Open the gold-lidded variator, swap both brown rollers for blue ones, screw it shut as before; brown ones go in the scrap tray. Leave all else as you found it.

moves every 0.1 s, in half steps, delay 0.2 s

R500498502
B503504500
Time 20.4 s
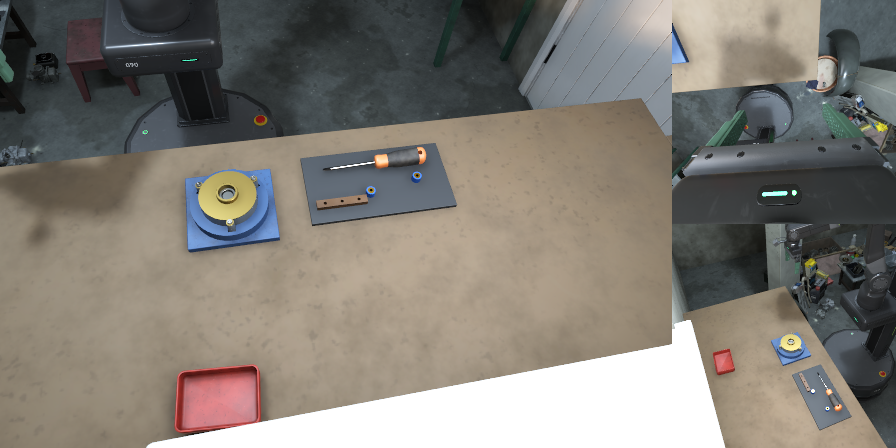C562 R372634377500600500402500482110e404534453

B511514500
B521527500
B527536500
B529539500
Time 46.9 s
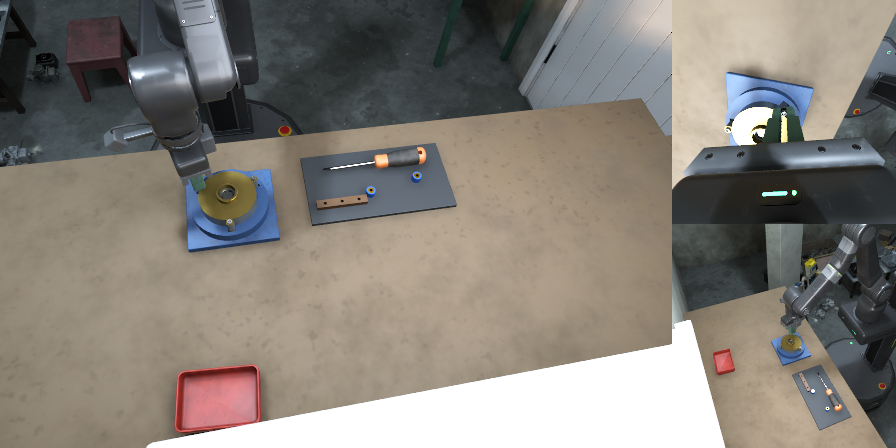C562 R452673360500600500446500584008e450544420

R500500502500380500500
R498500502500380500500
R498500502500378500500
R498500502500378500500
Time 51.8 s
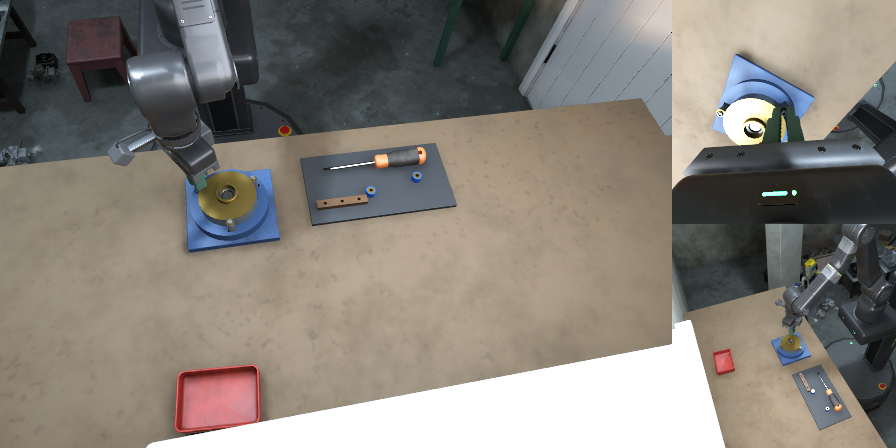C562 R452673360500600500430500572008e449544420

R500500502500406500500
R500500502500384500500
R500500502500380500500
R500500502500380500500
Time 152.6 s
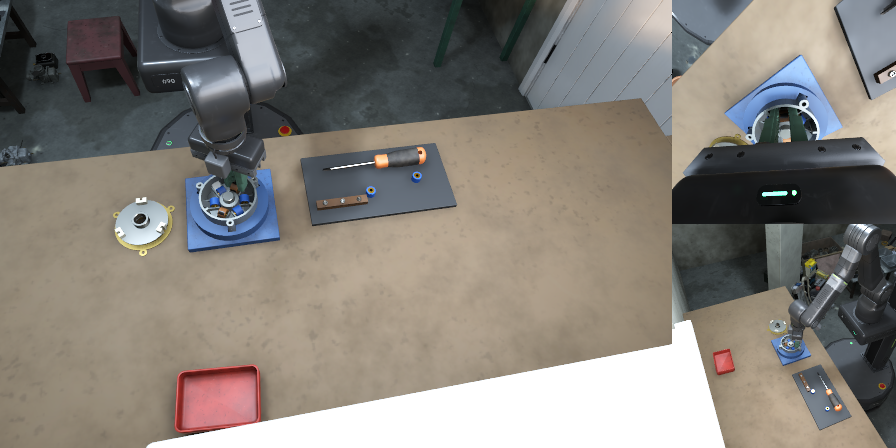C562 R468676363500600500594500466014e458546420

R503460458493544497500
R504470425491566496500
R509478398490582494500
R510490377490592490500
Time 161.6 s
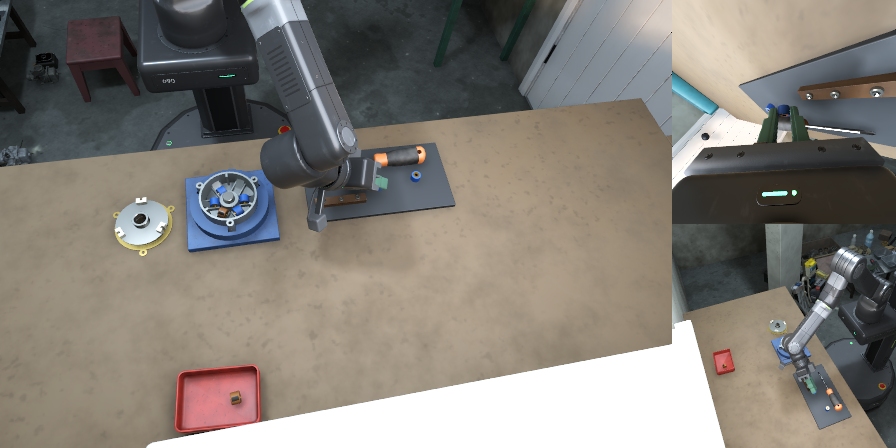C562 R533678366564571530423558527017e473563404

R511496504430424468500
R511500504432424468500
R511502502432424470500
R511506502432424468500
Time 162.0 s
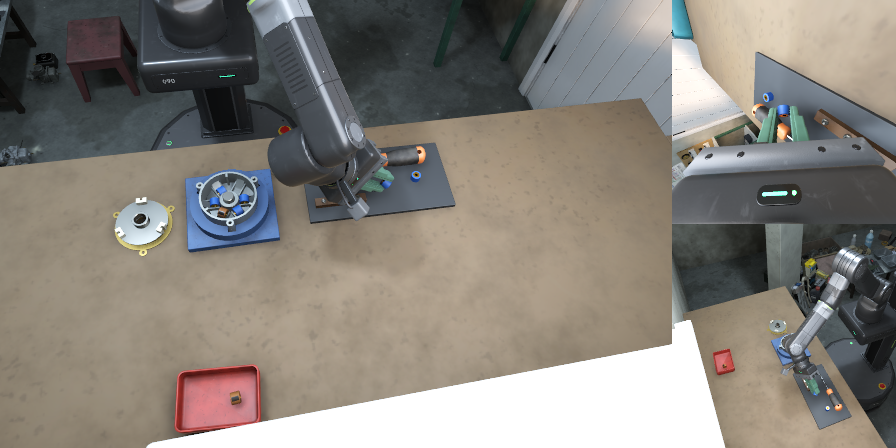C562 R536677366564571530451568445017e475563405

R511508504432424468500
R511512504432426468500
R511514504432428470500
R509514504444440475500
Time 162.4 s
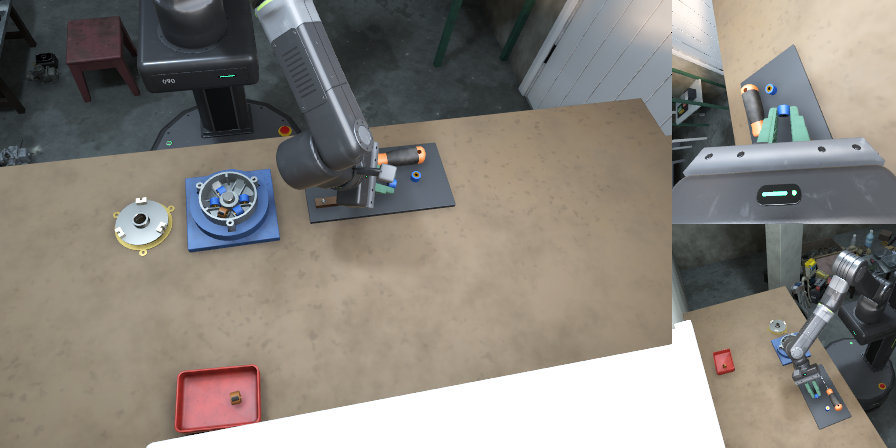C562 R539679367564571531508534406017e477565404

R505514503459456482500
R500514502479476488500
R498512500493492495513
R498506500
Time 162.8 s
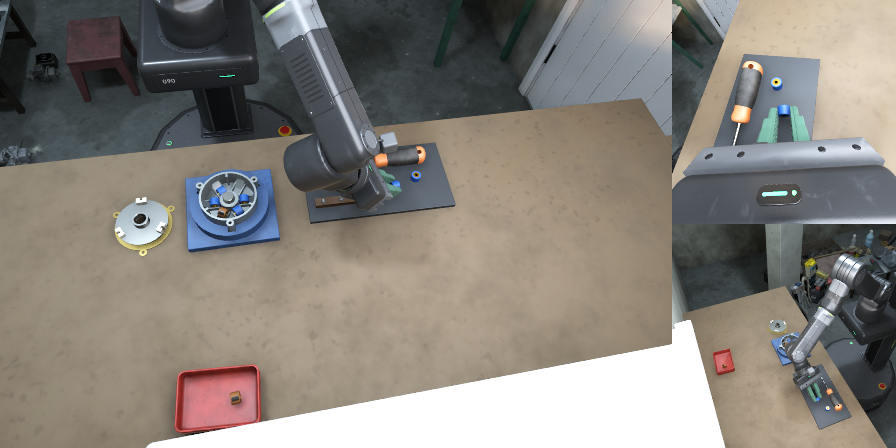C562 R540683367564571530542501409017e478567403

hold
hold
hold
hold
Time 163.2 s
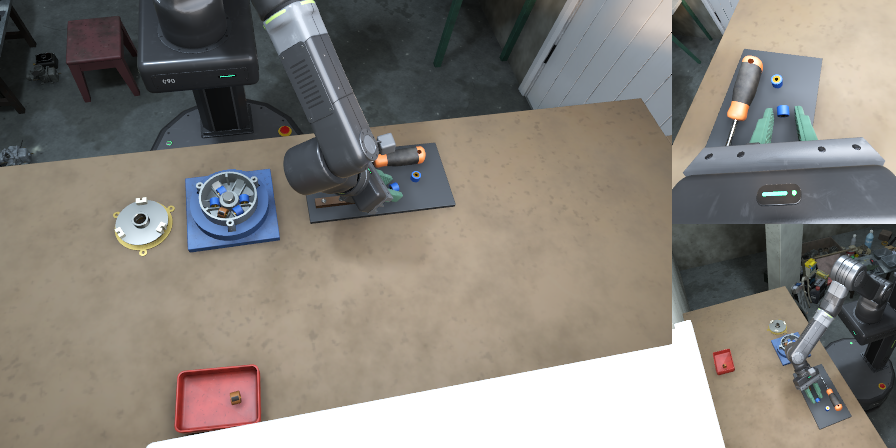C562 R540684367564571530543500410030e479568403

hold
R498478500
R498462500496496501500
R496466501476478503500
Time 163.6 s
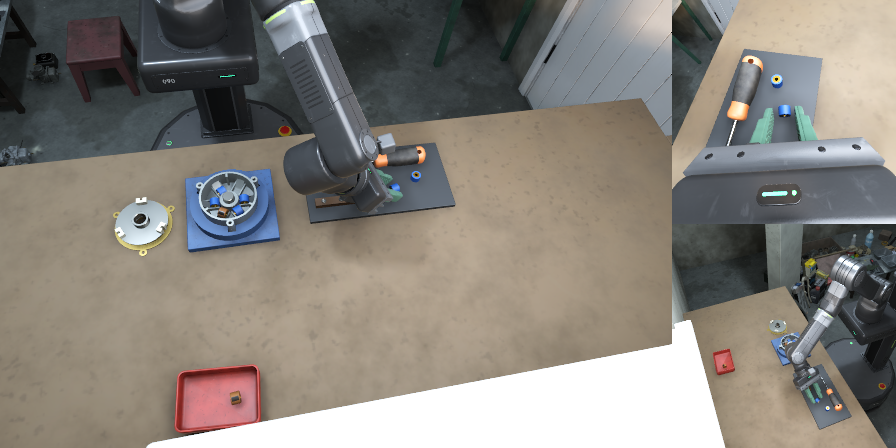C562 R540683367564571530543500410030e479568403

R496484501457458509500
R497492503448448513500
R498492502448442515500
R499494504450438517500
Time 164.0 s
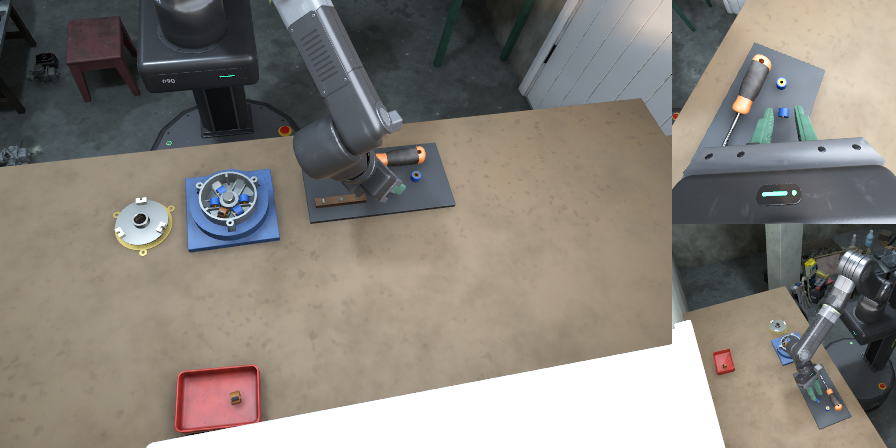C562 R540678367555580527561484422030e479563408

R501496504455436518500
R501500506459434519500
R501500506464434522500
R499502504467432526500
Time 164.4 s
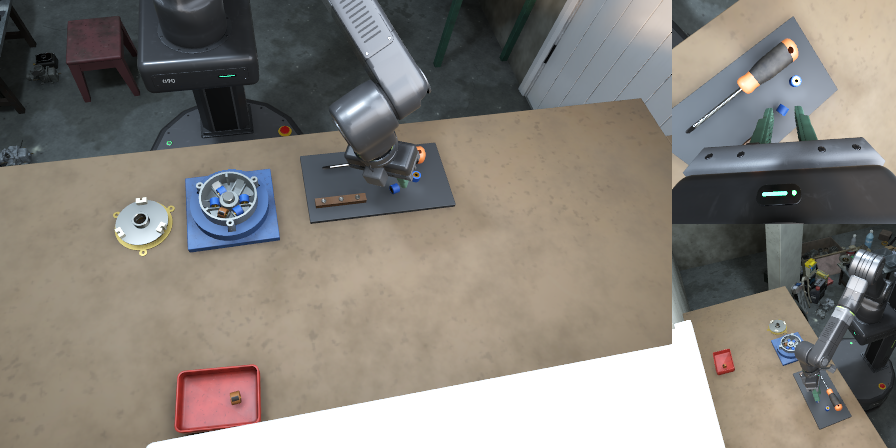C562 R540677367534593516590473466030e483560416

R499502504471432525500
R499502504478440523500
R498502502484450522500
R498502500491464516500
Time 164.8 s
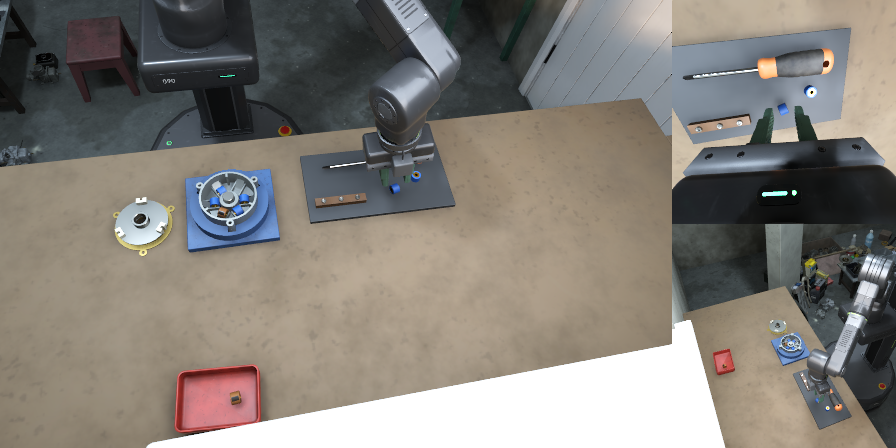C562 R541678368511599505597488520030e490560422

R498502500494478510500
R496500501
hold
hold
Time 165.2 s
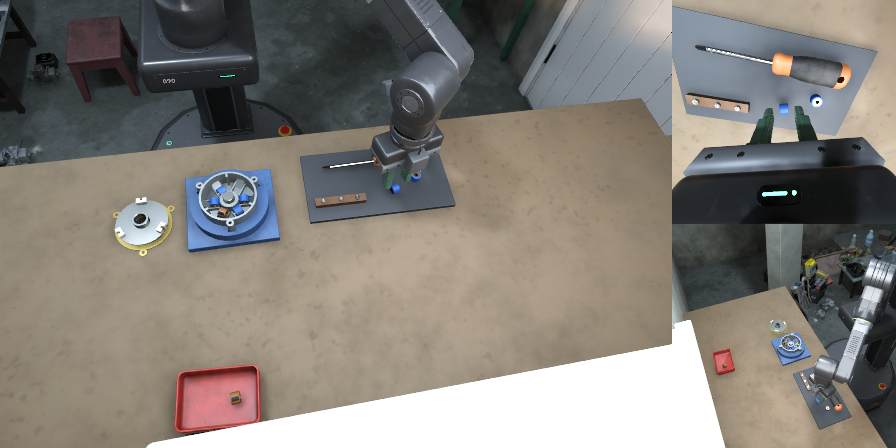C562 R541679368500600500590500543030e494562424

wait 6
R496498501
hold
hold
hold
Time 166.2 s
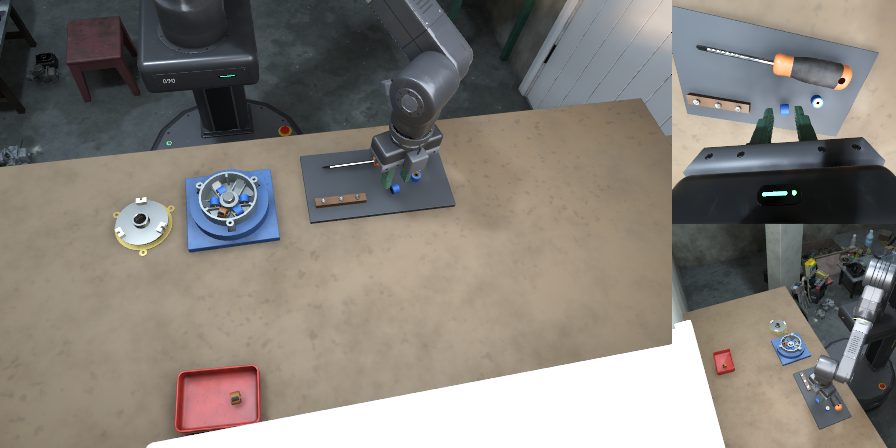C562 R540679368500600500591500542030e494562424

R498510500
R500522500
R500524500
R498516500500500500480
R497506503
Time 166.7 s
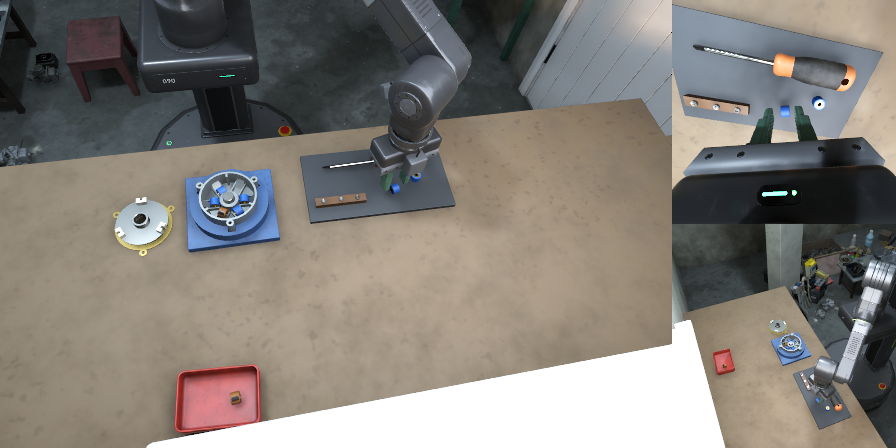C562 R540681368500600500591500542030e495563424

hold
hold
R498498500
hold
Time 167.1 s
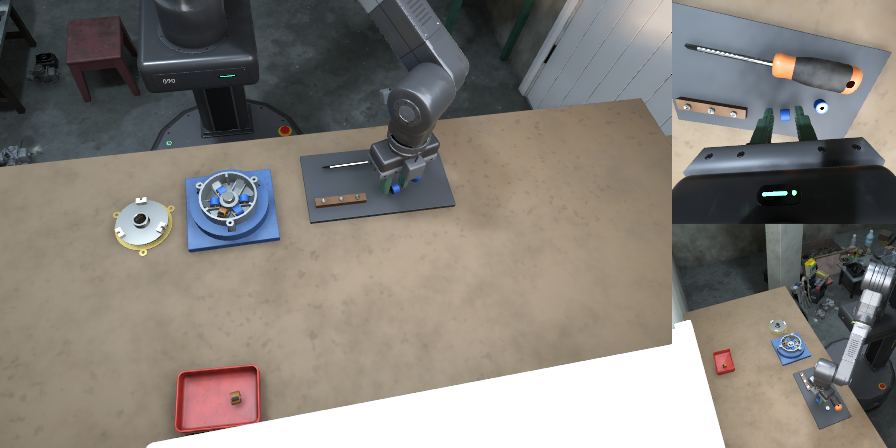C562 R540683368500600500591500542022e496565423

hold
R498498500500500500495
hold
R498498502
R498498502
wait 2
R498490500
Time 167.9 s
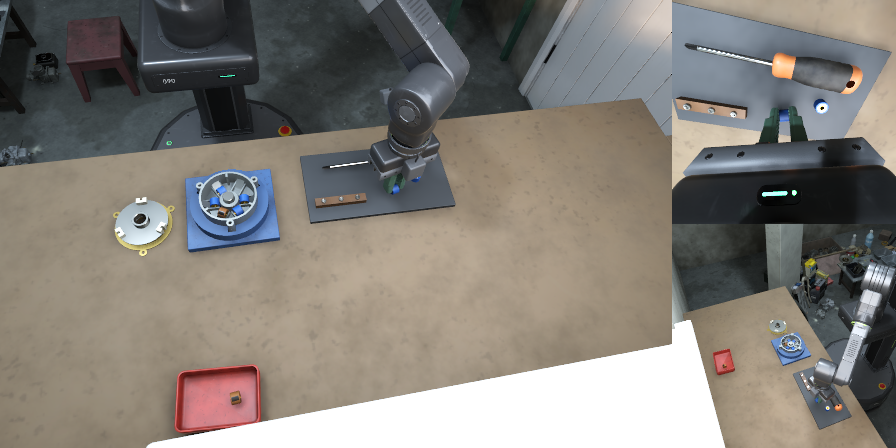C562 R540683368500600500591500542014e496565423

R494480501
R478468501500508500500
R455460499500518500500
R425458496500526500500
R401460495500532500500
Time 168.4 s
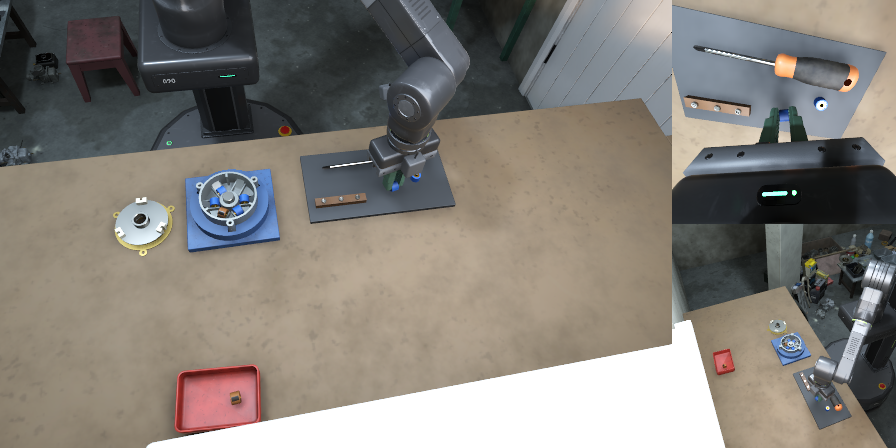C562 R539680368500600500591500540014e494562424

R382464493500534500500
R374468492500536500500
R372472493500538500500
R372476493500538502500
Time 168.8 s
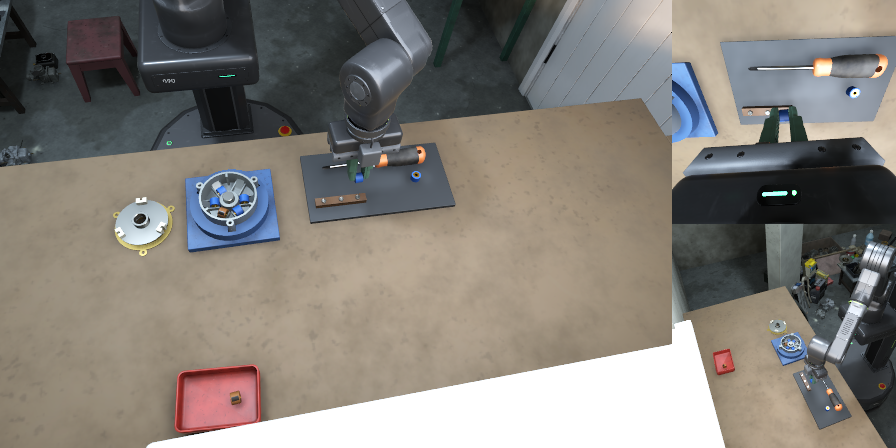C562 R519672366500600500598500519014e481552425

R372482493500536502500
R374488492500536502500
R386496494500532500500
R405504494500528500500
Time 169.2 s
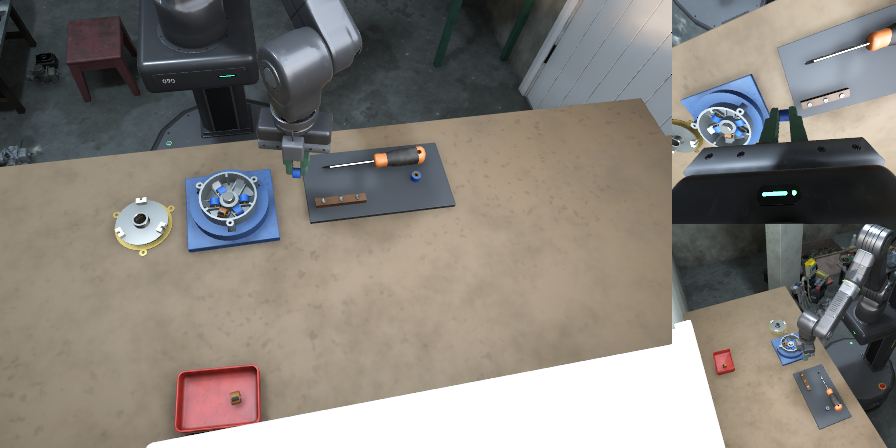C562 R492667364500600500600500491014e466545427

R431512494498522502500
R453518498498514502500
R473518500500510502500
R488514501500506500500
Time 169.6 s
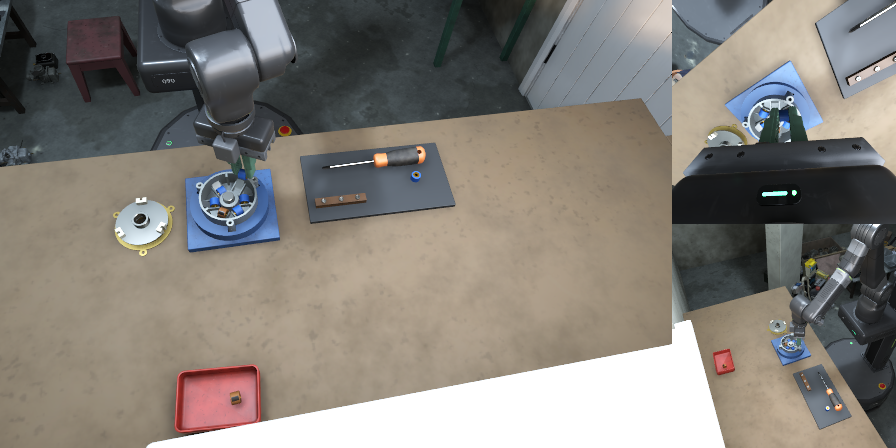C562 R471668363501600500595499470014e456543426

hold
hold
hold
hold
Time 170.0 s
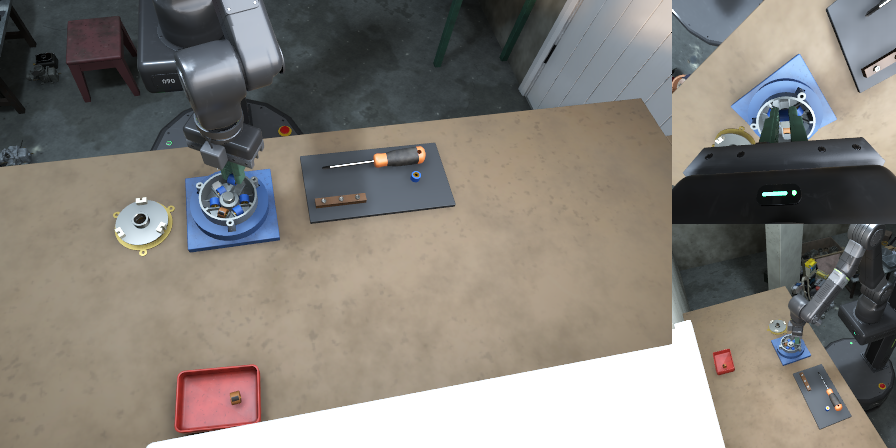C562 R468671362500600500594500466014e456544424

hold
hold
R500498502
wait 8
R500502502
R500506502
R498510502
R498510502
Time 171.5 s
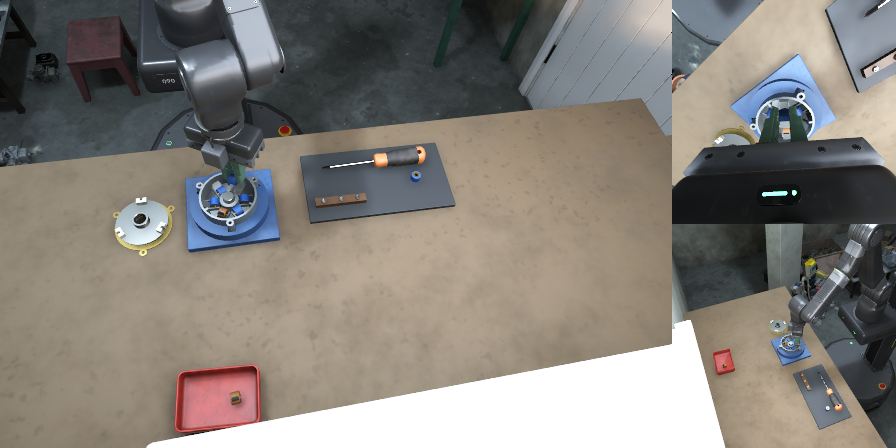C562 R468671362500600500594500466014e456544423

R498510502
R500510502
R500512502
R498510502
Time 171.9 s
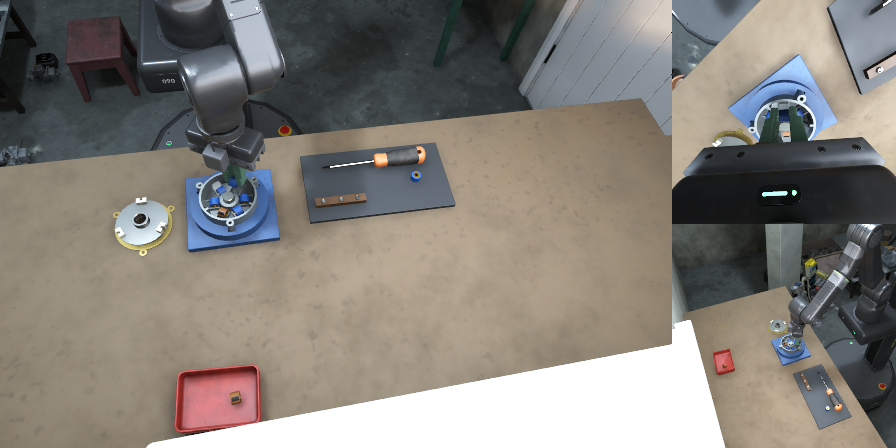C562 R468673362500600500594500466014e457545422

R498510500
R498510500
R498510502
R498510502
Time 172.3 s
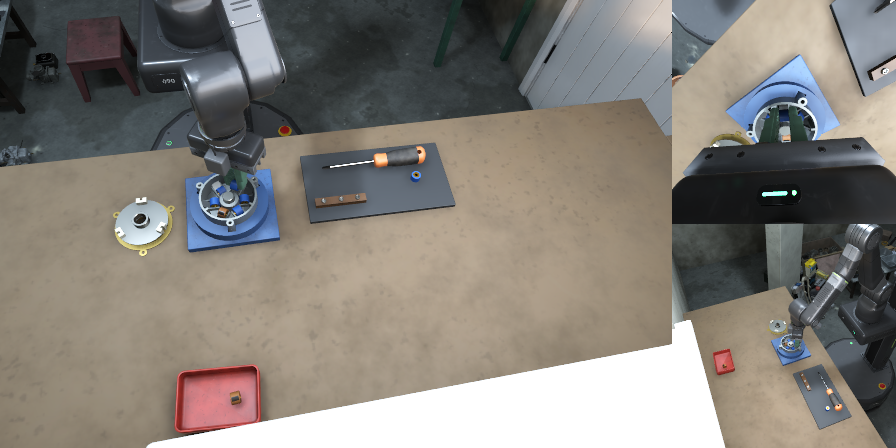C562 R468676362500600500594500466014e458546420

R498510502
R498498502
hold
hold
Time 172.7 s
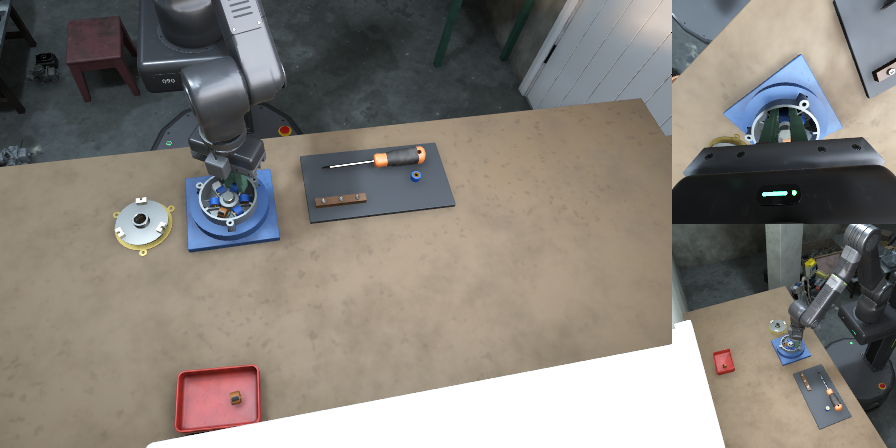C562 R468678362500600500594500466014e458547419

hold
hold
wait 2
R500502502
R500506502
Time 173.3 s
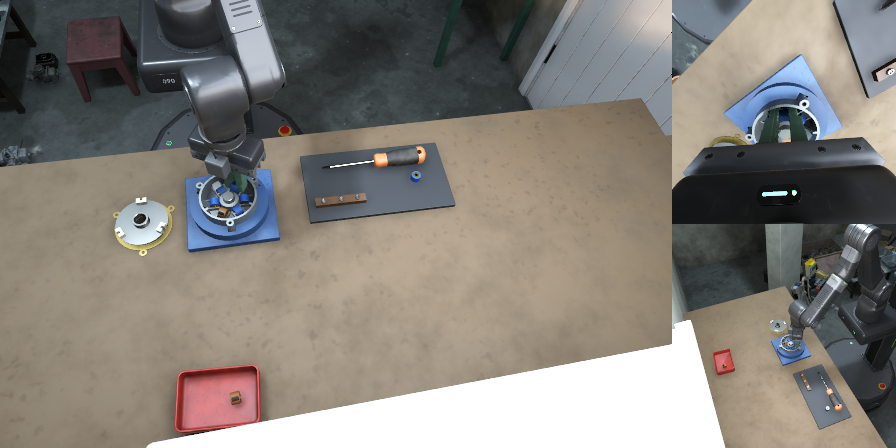C562 R468678362500600500594500466014e458546419

R500510502
hold
R498502500
hold
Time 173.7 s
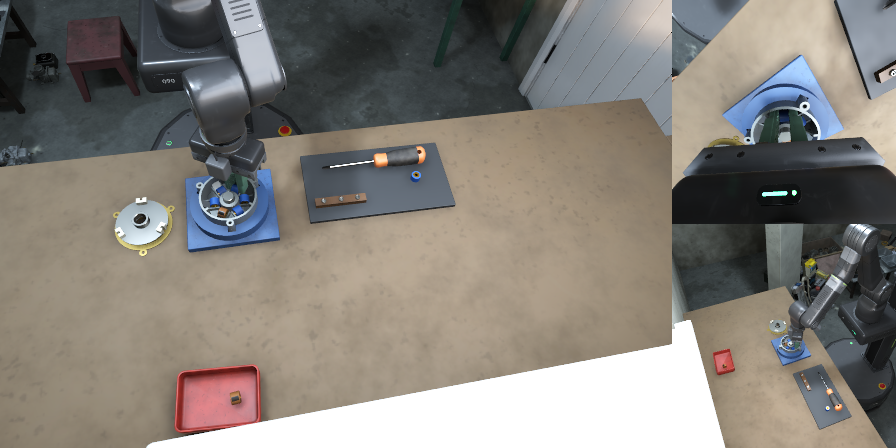C562 R468679362500600500594500466014e459547418

hold
R500498502500500500510
R500498502500500500503
hold
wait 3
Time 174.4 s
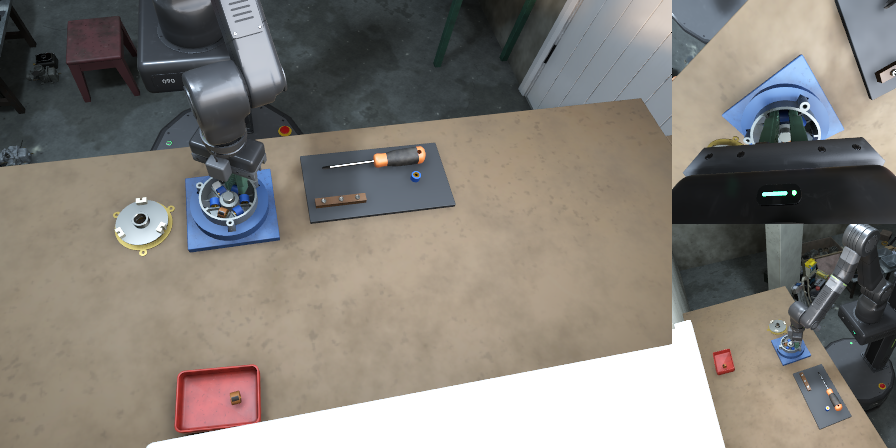C562 R468679362500600500594500466017e459547418

hold
R498488502
R498476502
R500464502
R500460498
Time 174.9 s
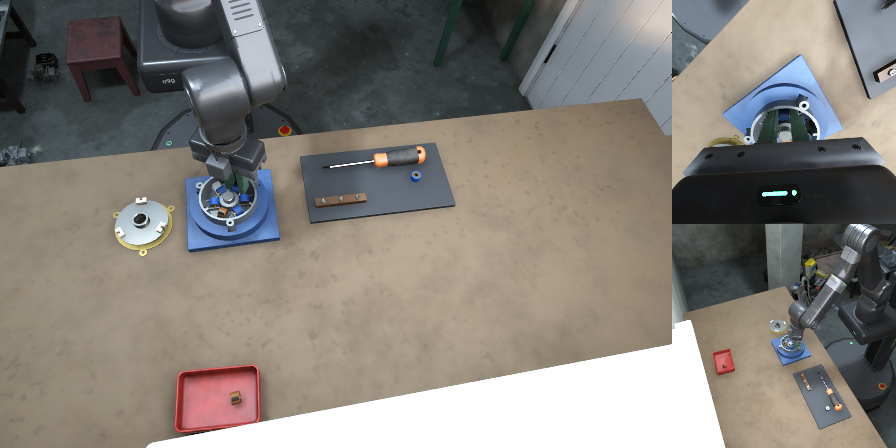C562 R468677362500600500594500466017e458546420

R492460483
R486464464
R481480449
R478496445
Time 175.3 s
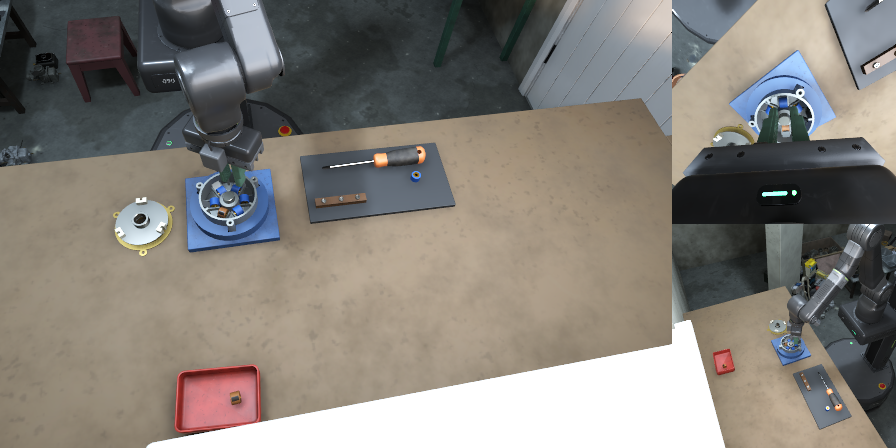C562 R467670360500600500594500466017e456544423

R482510455
R487516470
R495514487
R497510497
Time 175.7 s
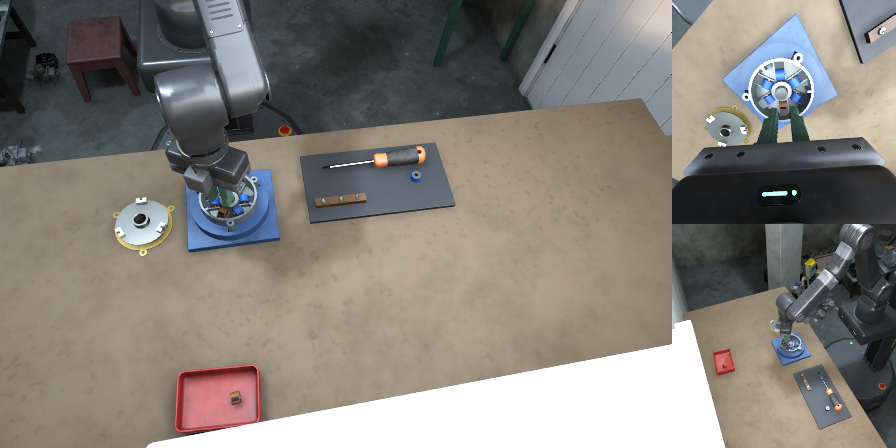C562 R464670349500600500594500466017e454547417

hold
R498502500
hold
hold
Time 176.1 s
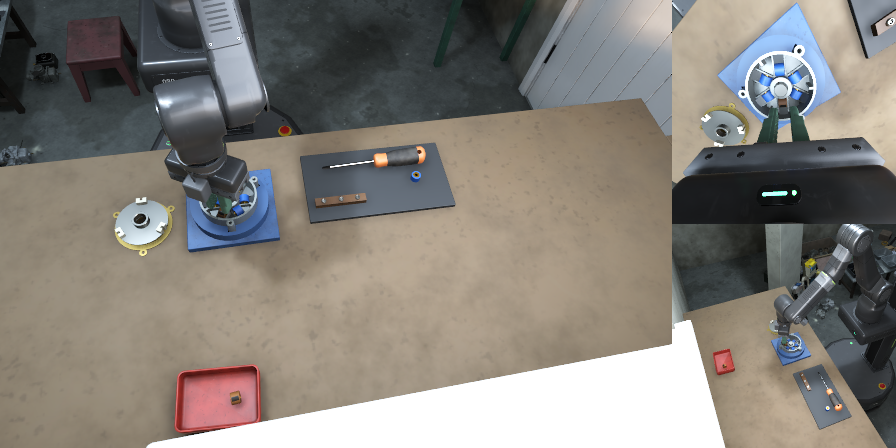C562 R463672348500600500594500466017e455549414

hold
R500498502
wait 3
R498500502
R498506502
R498510502
R500510500
R500510502
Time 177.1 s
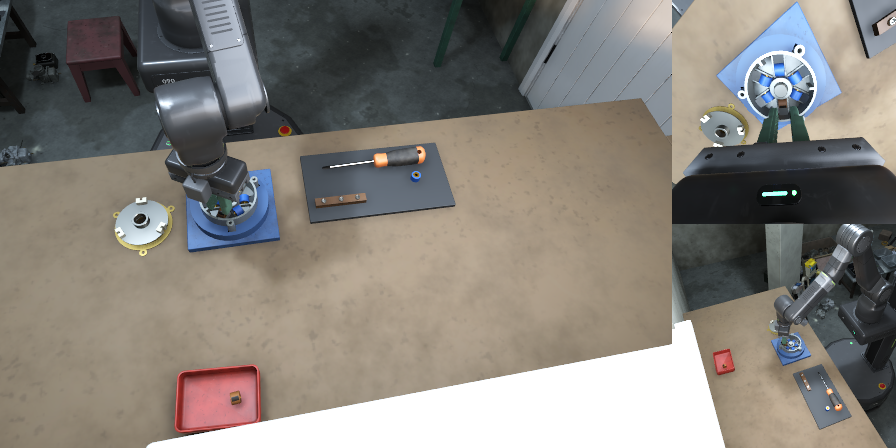C562 R463673348500600500594500466017e455549413

R498510502
R497510503
R497510503
R498512502
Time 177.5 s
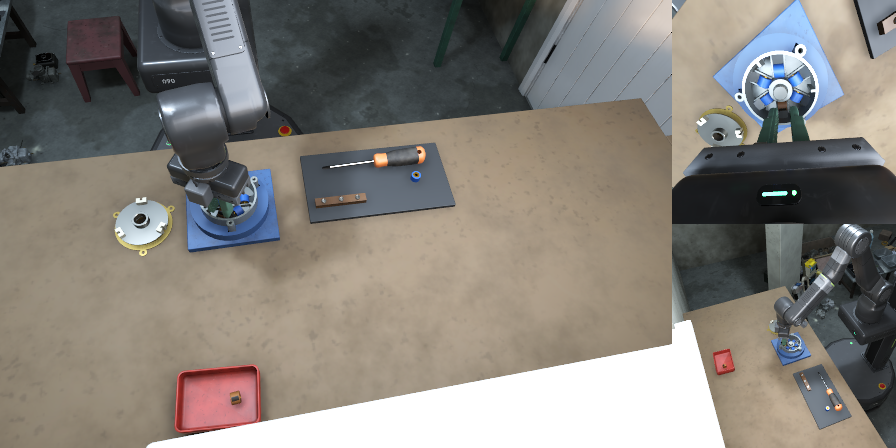C562 R463676348500600500594500466017e456550412

R500510502
R500510502
R498510502
R498508500
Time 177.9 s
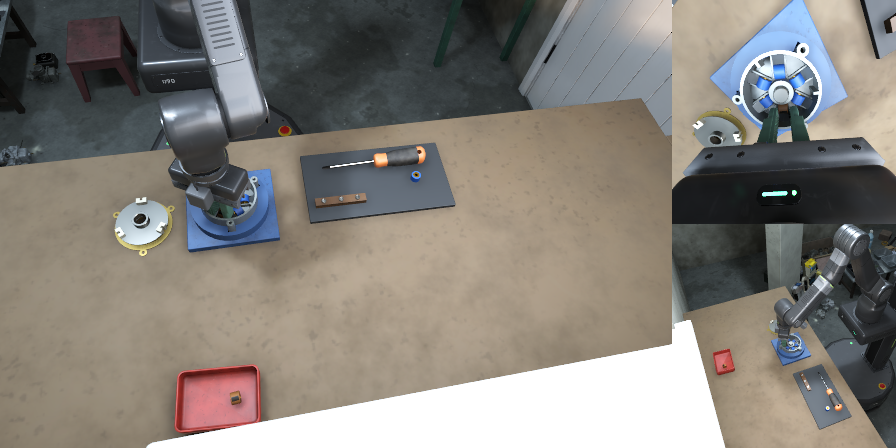C562 R463678348500600500594500466017e456551411

hold
R500500502
hold
hold
R498498500500500500493
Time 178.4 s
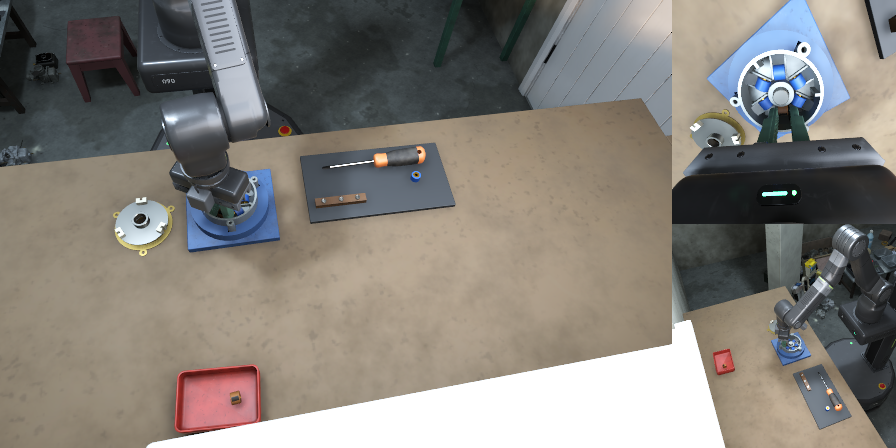C562 R463679348500600500594500466017e456552410

hold
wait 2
R500500502
hold
R500500502500500500495
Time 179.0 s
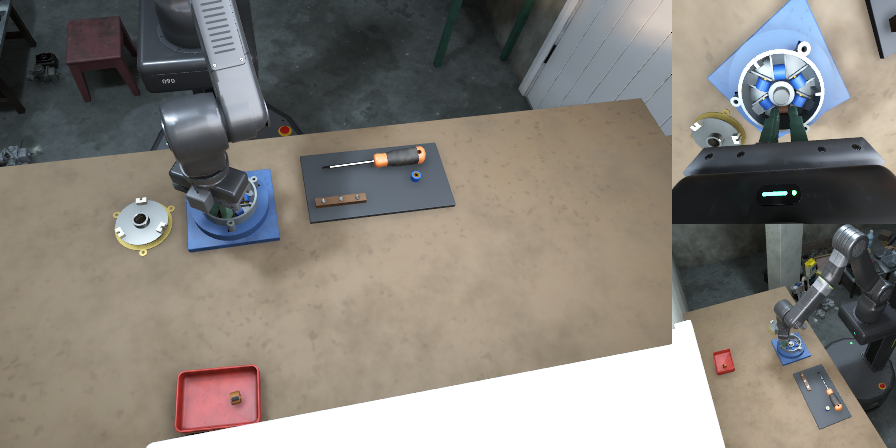C562 R463679348500600500594500466014e456552410

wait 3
R500484502
R500470502
R500458502
R500456498500504500500
R499458478496528499500
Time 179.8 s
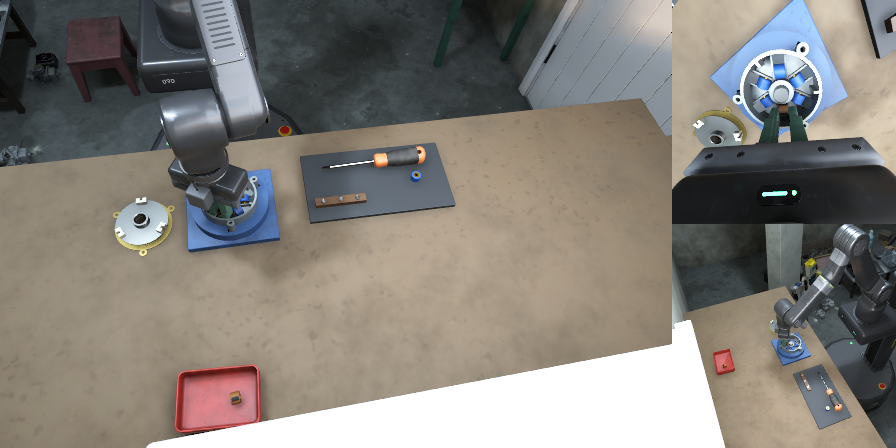C562 R463677348500600500594500466014e456551412

R498464451493556497500
R498474423490582494500
R500484396488598490500
R499494382487608486500
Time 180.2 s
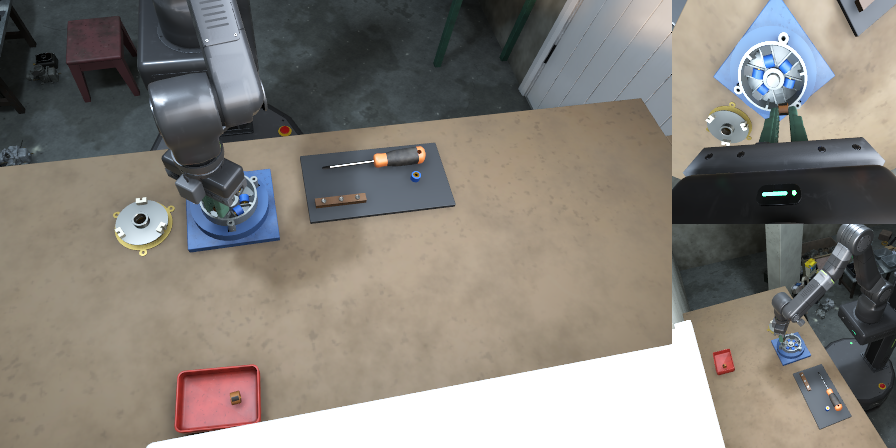C562 R463667341501600497580497441014e454550412

R498500378488612484500
R498506378488614480500
R500510377487612478500
R500514377488612474500
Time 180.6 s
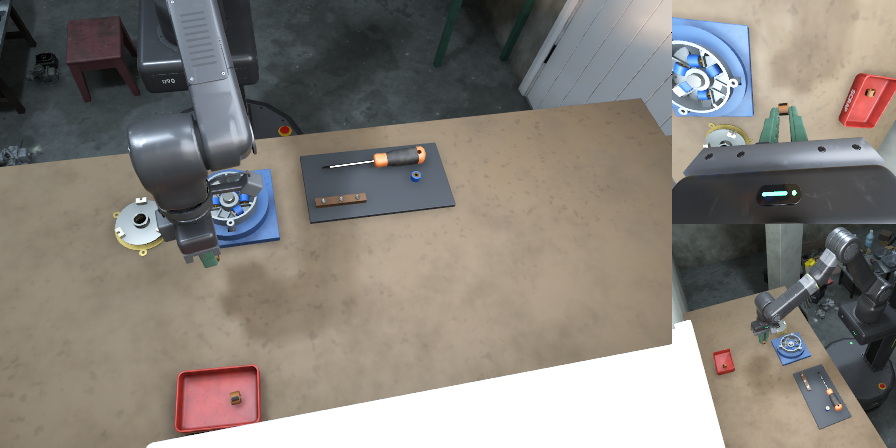C562 R463666315504599487512486402014e454560399

R499516380490610472500
R498520388491602469500
R499524400494592471500
R500526424495574475500
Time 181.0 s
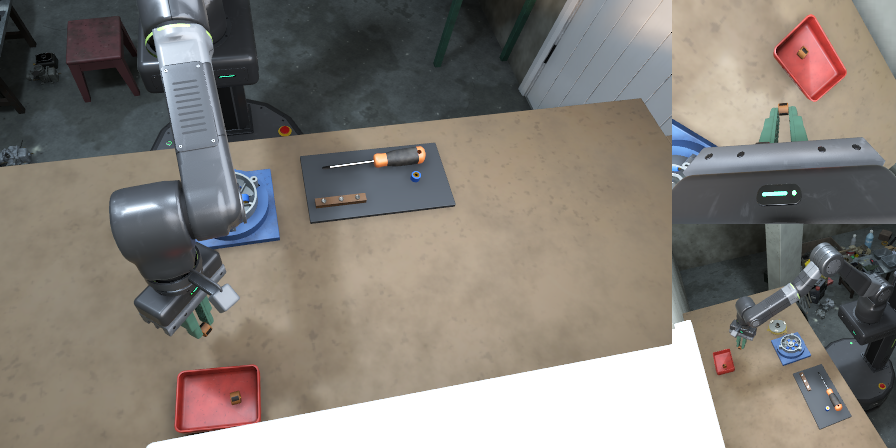C562 R463669292507597476442484420014e454571389

R501524449494554481500
R500516473495534487500
R499512488498520492500
R499506496499510496500
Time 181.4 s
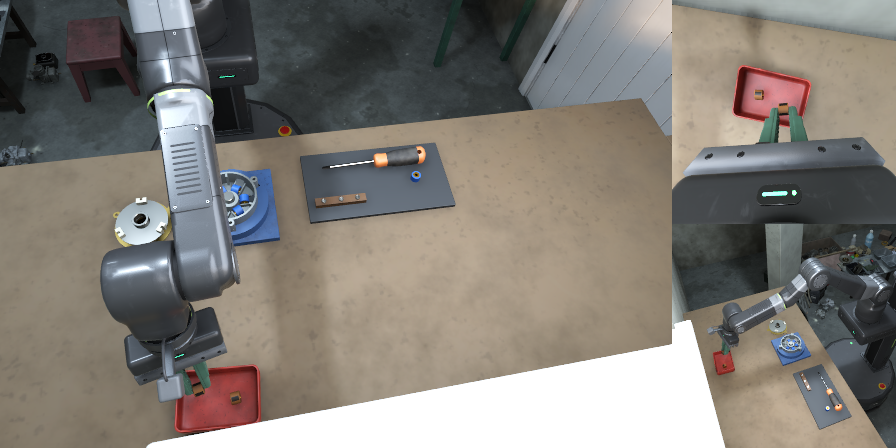C562 R463675275509595469406497465014e454585380

hold
hold
hold
hold
